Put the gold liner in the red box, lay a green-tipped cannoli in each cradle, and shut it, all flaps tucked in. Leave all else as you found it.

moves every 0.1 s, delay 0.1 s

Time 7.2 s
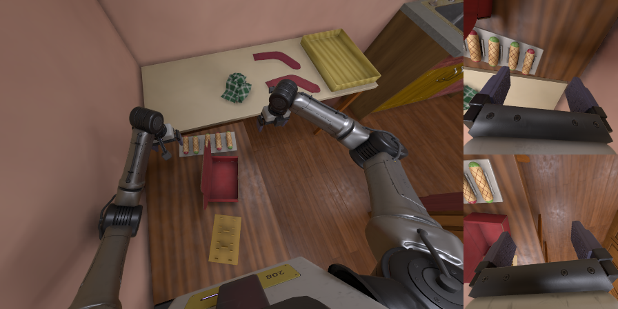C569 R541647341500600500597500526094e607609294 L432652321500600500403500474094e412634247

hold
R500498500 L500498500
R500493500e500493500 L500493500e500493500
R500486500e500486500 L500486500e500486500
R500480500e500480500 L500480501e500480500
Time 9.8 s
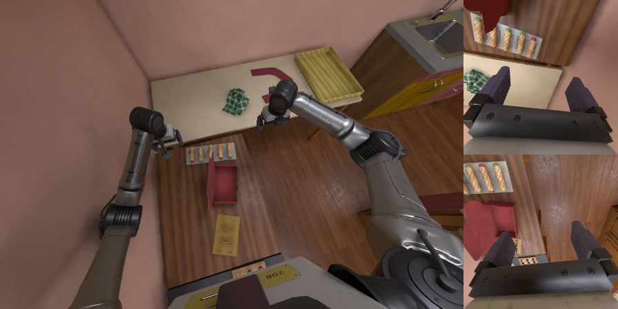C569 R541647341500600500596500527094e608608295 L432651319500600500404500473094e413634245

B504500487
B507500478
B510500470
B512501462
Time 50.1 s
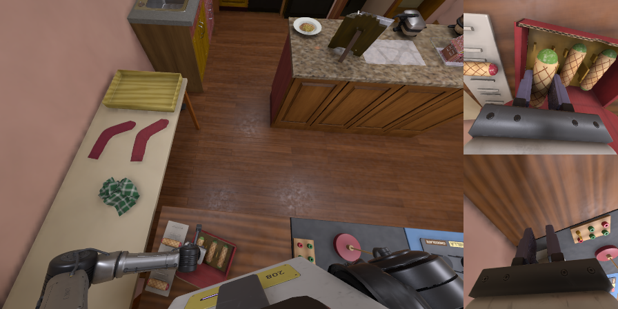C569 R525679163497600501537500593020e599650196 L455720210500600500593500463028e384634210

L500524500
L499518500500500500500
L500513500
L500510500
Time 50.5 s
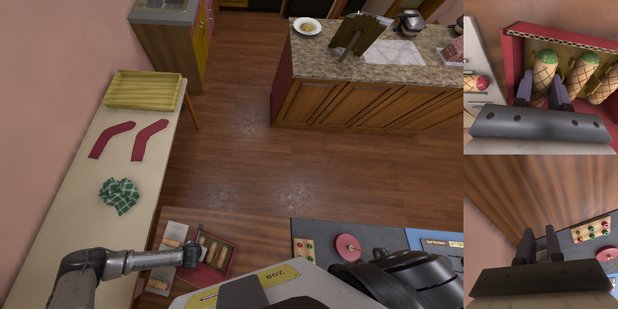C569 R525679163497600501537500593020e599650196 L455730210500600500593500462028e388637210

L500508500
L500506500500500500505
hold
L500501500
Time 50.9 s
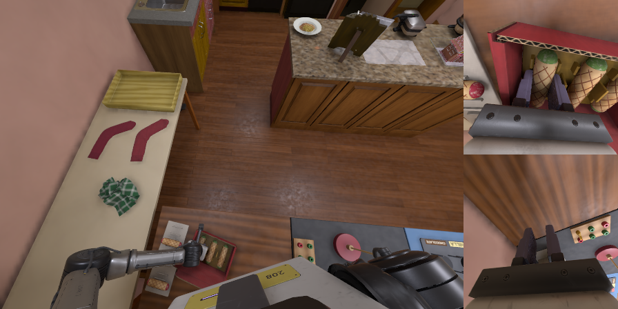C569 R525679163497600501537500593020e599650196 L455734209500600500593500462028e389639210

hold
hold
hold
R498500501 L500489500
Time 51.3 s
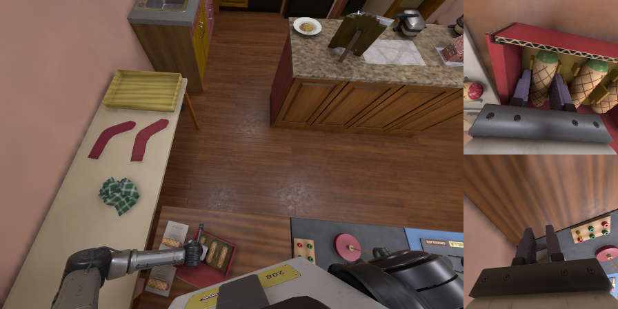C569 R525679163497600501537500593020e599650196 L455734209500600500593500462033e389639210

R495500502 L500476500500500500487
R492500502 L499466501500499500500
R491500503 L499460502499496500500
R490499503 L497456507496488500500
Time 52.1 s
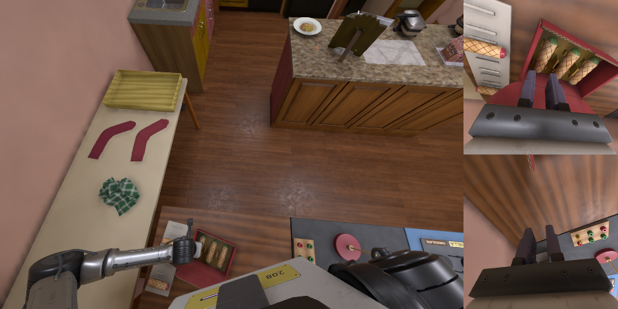C569 R518679166497600501537500593020e594652195 L453705214499599489599500490020e379628210

R483500506e483506502 L487460510490475505500
R484501506 L486463507494474505500
R483502506 L484467503498474505500
R484504506 L483473498501474505500
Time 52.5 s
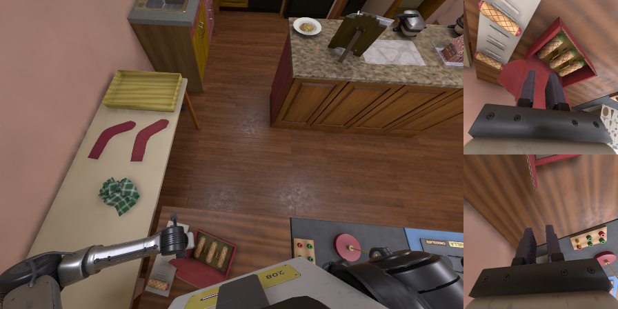C569 R511679169497600501537500593020e587655195 L447689218499597478597507525020e373621210

R484505506 L482478495503474505500
R486507506 L481484490505474504500
R487507505 L480490486507474503500
R489507504 L479496482508474503500
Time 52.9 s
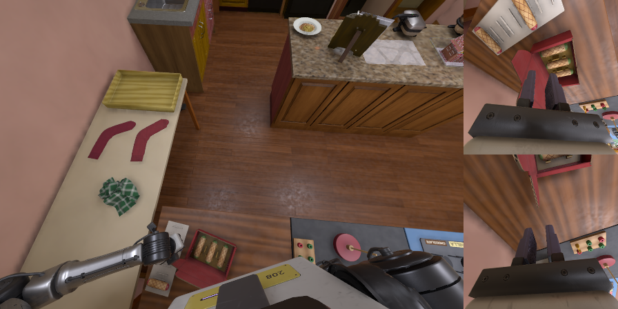C569 R505682171497600501537500593020e582656196 L440680215501599483580510559020e366613200

R490506503 L480502479509475502500
R492506503 L480509476508475501500
R494506502 L482513474506476500500
R497506502 L487513480504480500500
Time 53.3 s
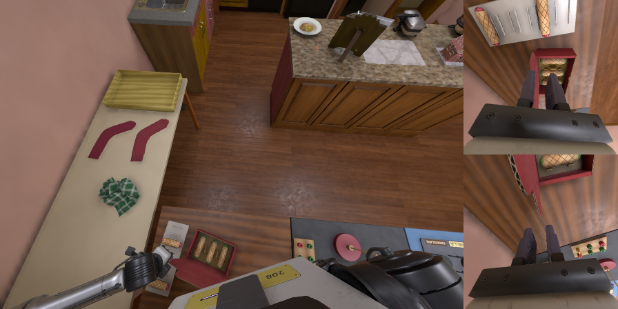C569 R501684173497600501537500593020e578657196 L431682206503600495552503585020e360603185

R499504502 L492511488502486500500
R500502501 L497507495501493500500
L499503498500498500500
hold
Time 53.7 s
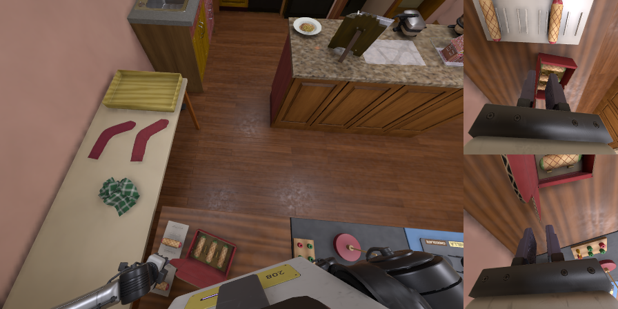C569 R500686173497600501537500593020e578657197 L428686202503600499537500593020e360599178

hold
R499509500 L500509500500500500500
R499519499501500500500 L501518499501500500500
R500526500e500502506 L502526499
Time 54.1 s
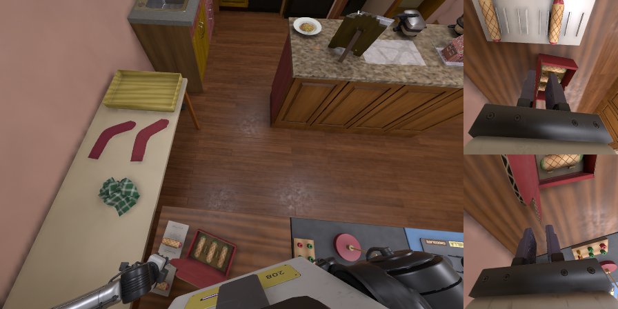C569 R500688173497600501537500593020e578657197 L428688202503600499537500593020e360600179

R499528500e500502507 L501528500
R499525501e500501506 L501525501
R500518500 L501518500
R500510500 L500510499
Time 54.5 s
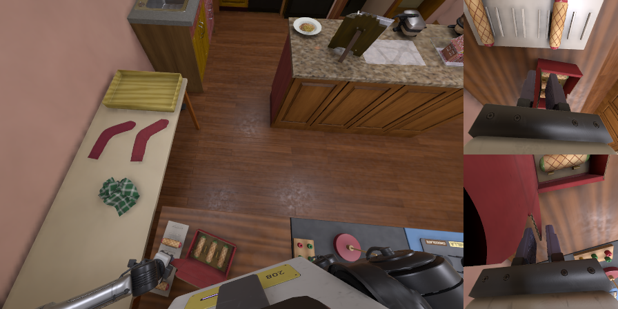C569 R500698173497600502537499593020e578658199 L428698202503600499537499593020e362606180

hold
hold
R500499500500500500495 L500499500500500500495
hold
hold
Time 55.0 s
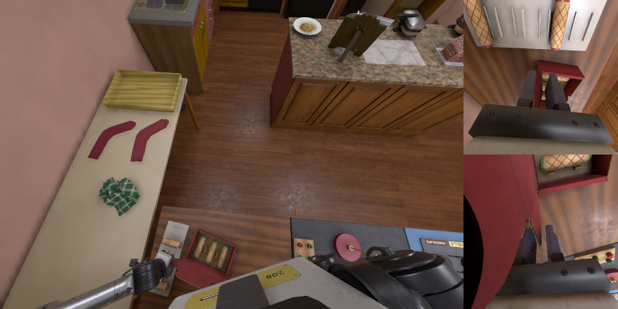C569 R500700173497600502537499593020e578658199 L428700201503600499537499593020e363608180

hold
R500500500500500500495
L500500500500500500495
R500500500500500500497
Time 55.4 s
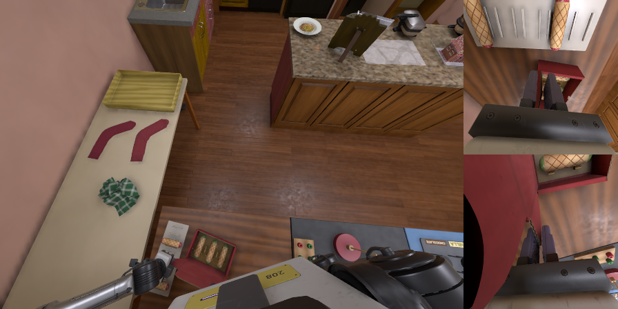C569 R500700173497600502537499593009e578658199 L428700201503600499537499593011e363608180

L500500500500500500497
R500500500500500500497
L500500500500500500497
hold
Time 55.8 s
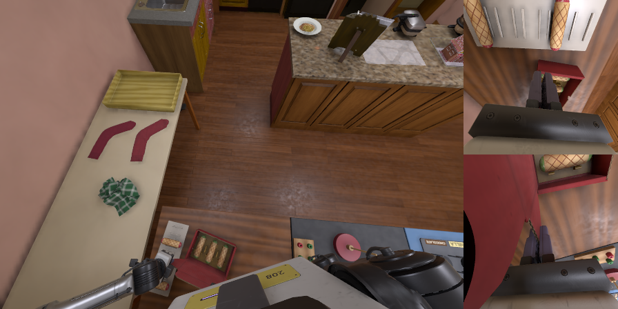C569 R500700173497600502537499593002e578658199 L428700201503600499537499593003e363608180

R500500500500500500504
hold
hold
L500500500500500500504
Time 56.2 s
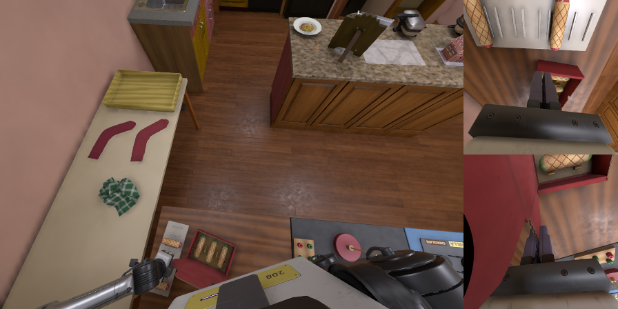C569 R500700173497600502537499593002e578658199 L428700201503600499537499593002e363608180

hold
hold
R501500502500496500500 L501500502500504500500
R501500504500491499500 L502500504500509500500
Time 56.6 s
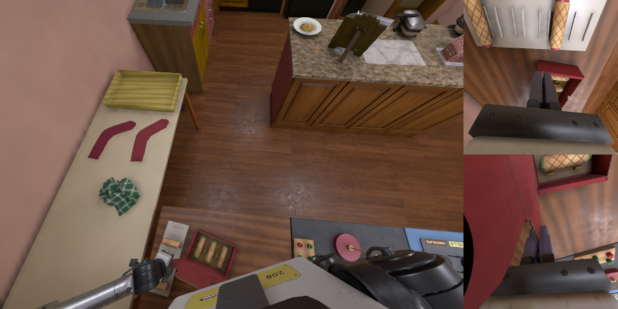C569 R500700173497600502536499593002e578658199 L428700202503600499537499593002e363608180

R502500507500486499500 L503500506500514500500
R502500508500483499500 L504500508500517500500e500503512
R501500510500481499500 L505500508500519500500
R501500510500480499500 L506500508500520500500
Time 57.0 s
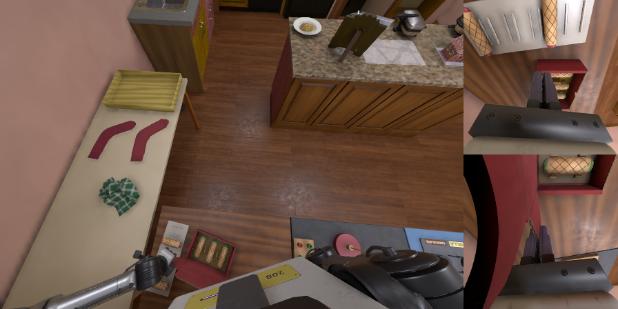C569 R500700176496600501516499599002e578659205 L430700204503600498556500583003e363609183

R500500510500480499500 L507500507500520500500
R499500510500480499500 L507500507500519500500
R498500510500480499500e491503523 L507500506500519500500
R498500510501481499500e490503523 L508500506500519500500
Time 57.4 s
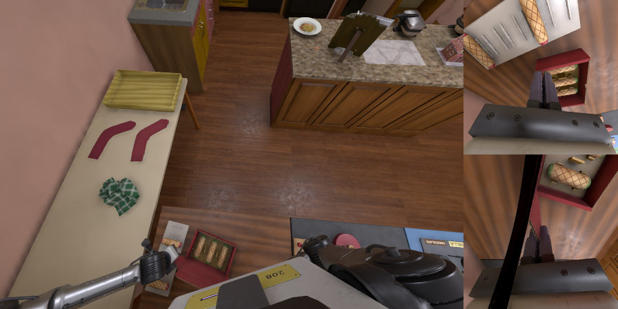C569 R500700180496600500487500599002e577660213 L432700207502600498577500564003e364611188

R497500509501481499500 L508500506501520500500
R496500509500480499500 L509500505500520500500
R496500509500480499500 L509500504500519500500
R495500509501481500500 L509500504500519500500
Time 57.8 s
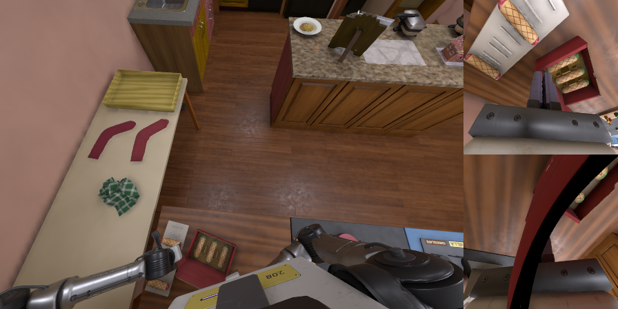C569 R499700184497600499460500592003e573661222 L436700209501600497592500539003e366614193

R495500508501481500500 L509500503500519500500
R494500508500480499500 L509500502500519500500
R494500508500480499500 L510500501500520500500
R493500508500481500500 L510500501500520500500
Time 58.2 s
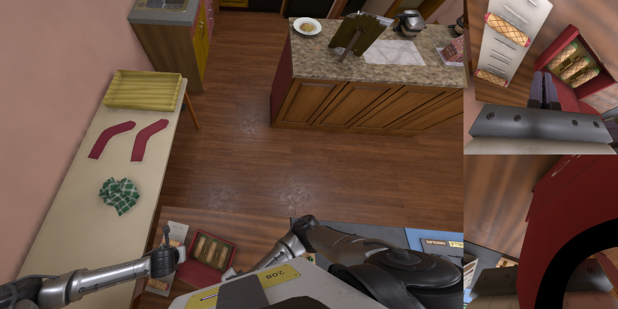C569 R497700187498600498436500576003e568661230 L440700210500600497599500512003e367616198

R493501508500481500500 L510501501499519500500
R492501508499481501500 L510501501498519500500
R493502508498481501500 L510502502497519500500e509507522
R493503509496482502500 L511503502495519501500
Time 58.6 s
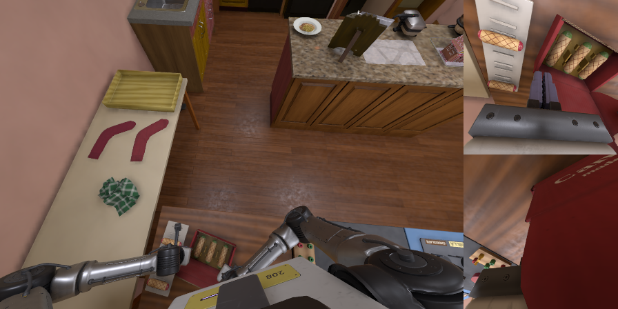C569 R495700190497600495417500555002e563660238 L444700210499600495599500483003e370619204

R494504510494483504500 L510504504492517502500
R495506511491485505500 L510506505490515502500
R497508511488488506500 L509508507487512503500
R499510512486491507500e513490525 L509510508484510504500
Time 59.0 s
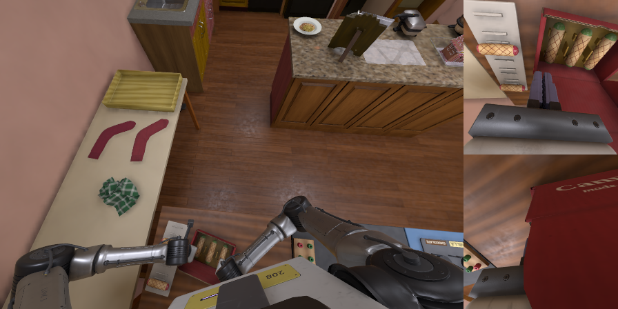C569 R497701197494598483405500532003e566656251 L452701214494598483593499462003e380622216

R502512511484495508500 L507512509483506505500
R503514511483497508500 L505514510482502506500
R503515509483499507500 L504515509482500507500
R503514509484500506500 L504514508483500506500
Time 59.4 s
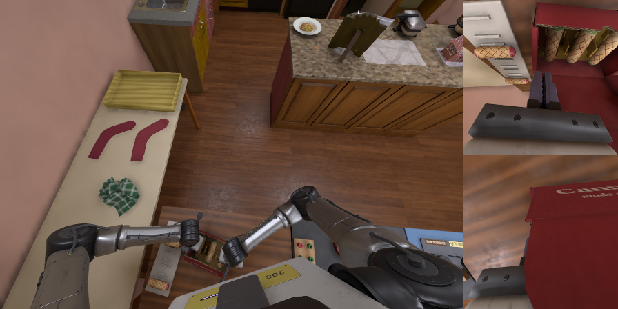C569 R493707198486592463404496528003e569653256 L450707215485592463589496455003e385627228

R503512507487501505500 L503511506487500505500
R502509506490501504500 L502508504490500504500
R500505503 L501505502
hold
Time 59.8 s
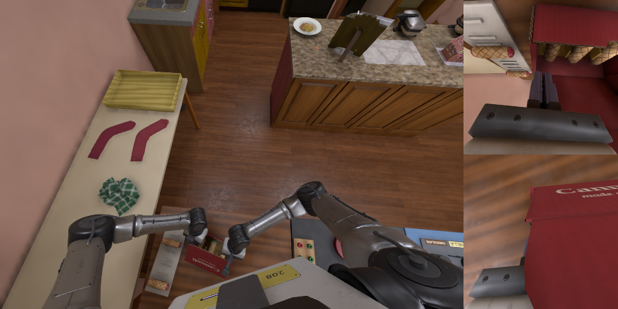C569 R494712201478580444404494529002e575651260 L452712218478580444589494456003e393630234

L500500500500500500500
hold
hold
R500500501500500500522
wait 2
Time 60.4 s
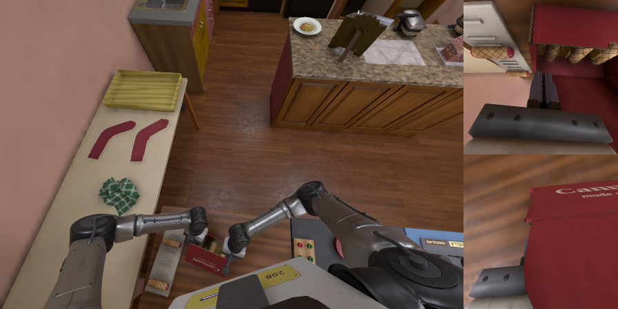C569 R494712201478580444404494529002e575651260 L452712218478580444589494456003e394631234

R499501500
hold
hold
hold
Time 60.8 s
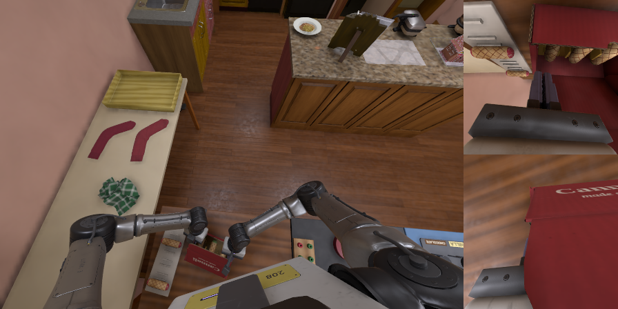C569 R494712201478580444404494528002e575651261 L452712218478580444589494456003e394631234

hold
hold
hold
R501500501500501500500
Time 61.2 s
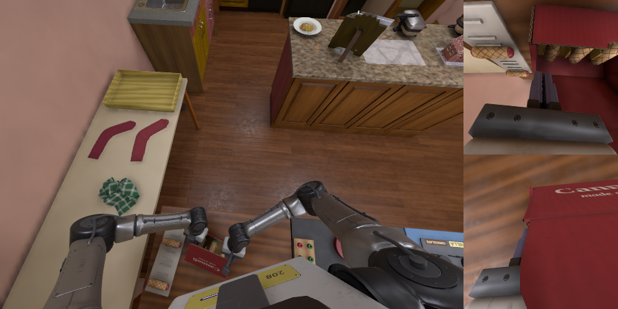C569 R494712201478580444404494529025e575651260 L452712218478580444589494456003e394631234

R505501510500503498500
R511500519499504497500
R516495524500505498500
R521487523502507500540
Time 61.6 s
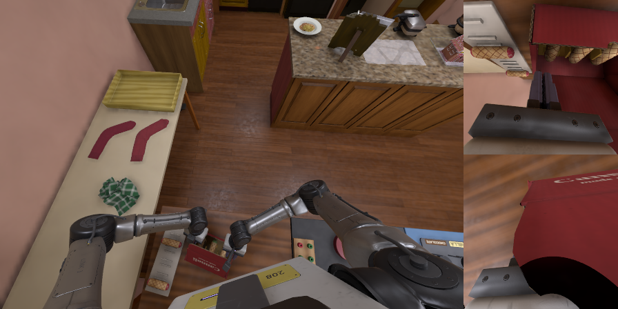C569 R496712205478580444405496532024e577649262 L452712218478580444590494456003e394631234

R527479520506514501540
R531473517510520501540
R529470508511524501540
R520469501512526502540
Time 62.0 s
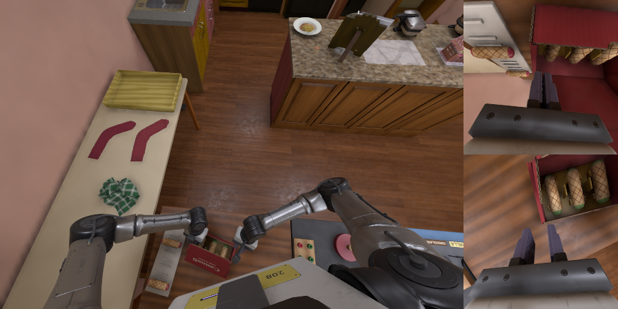C569 R507704214468584456413493548029e595644262 L452712218478580444589494456003e394631234

R510470492512526502540
R502471486512526502540
R493473478512526502538
R486475472512526502500
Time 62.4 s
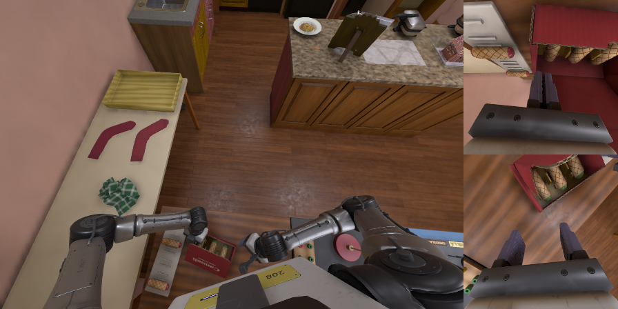C569 R512692212455588485436481574065e610644244 L452712218478580444589494456003e394631234

R478478466513526502500
R473481463513526502500
R468486460512525502500
R465491459511524502500e455509428
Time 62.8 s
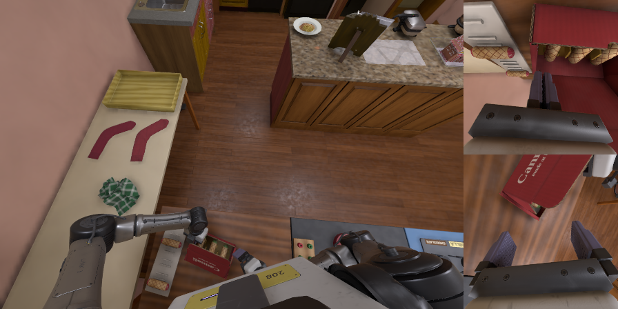C569 R504683199454587517467465588094e604651214 L452712218478580444589494456003e394631234

R462498460510523502500e450504437
R460504464510521502500e448500445
R459511469510520501500e445497453
R459519475509519501500e443495463
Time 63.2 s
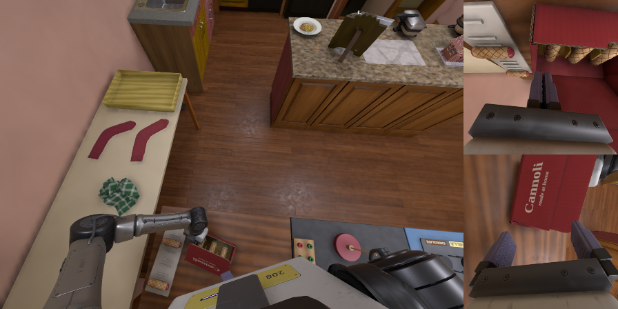C569 R489681183462581545497451587094e584653187 L452712218478580444589494456003e394631234

R461529485508518501500e444495476
R465537497507516501500
R472541512506513501500
R479539521504510501500e463504512
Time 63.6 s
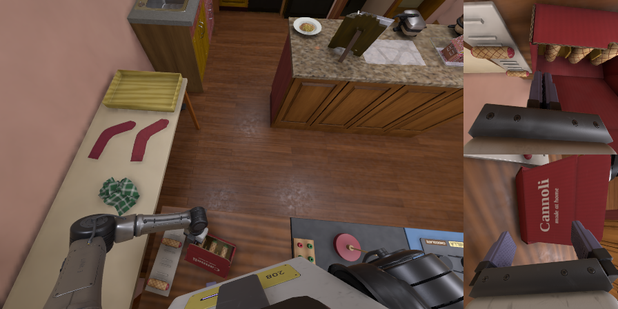C569 R472693177476574563520440578094e560651176 L452712218478580445589494456003e394631234

R489527517502505500500e478505514
R496511508e491503508
R501502500500500500500
hold
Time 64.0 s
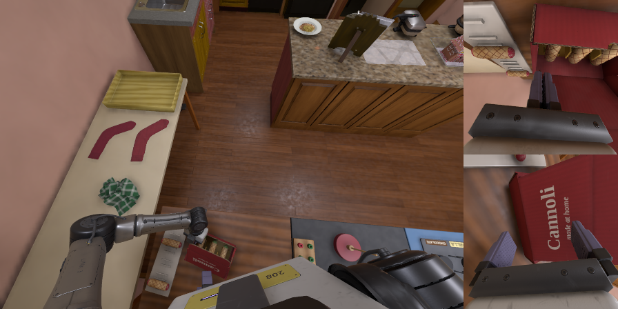C569 R466703183481571568528437573094e549653180 L452712218478580445589494456003e394631234

hold
hold
R504507504
R507514509
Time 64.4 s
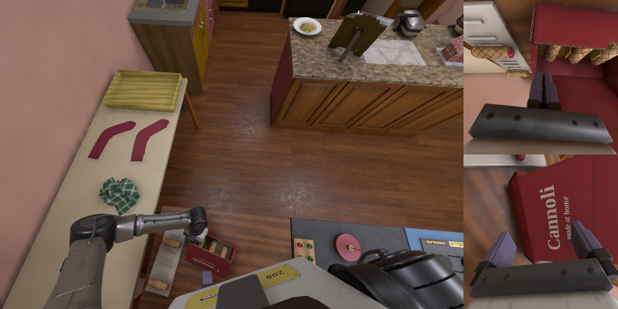C569 R466704183481570568528437573094e549653180 L452712218478580444589494456003e394631234

R508516511500501500500
R506512509 L500500500499500500522
R504507505
hold
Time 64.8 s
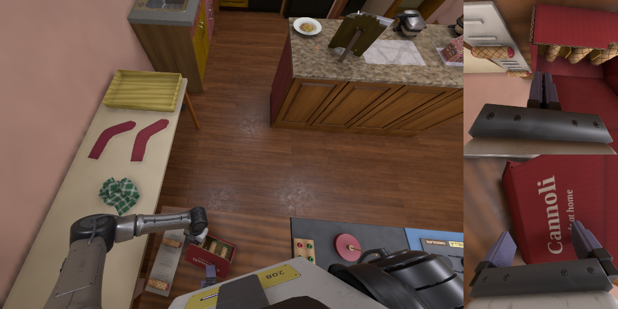C569 R469709187481570569529437572094e551654183 L452712218478580444589494456003e394631234

L500500500500500500500
hold
L501500500
hold
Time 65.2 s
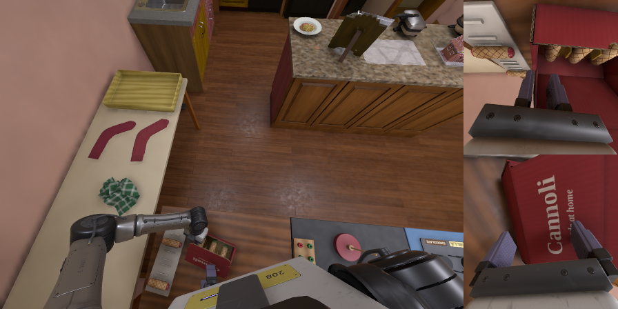C569 R469709187482570569529437572094e551654183 L452712218478580444589494456025e394631234

hold
L503499509500498501500
L506498518501496503500
L511494523
L515490521501499501500
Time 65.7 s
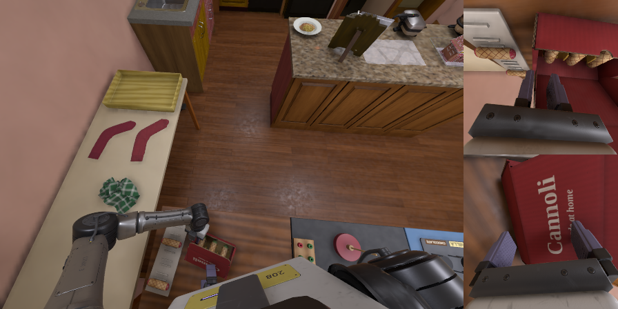C569 R469709187482570569529437572094e551654183 L453711223477580444591497459025e395631236

L524483518502499500500
L532478513503498500500
L537473504504498500500
L538470496505498499500
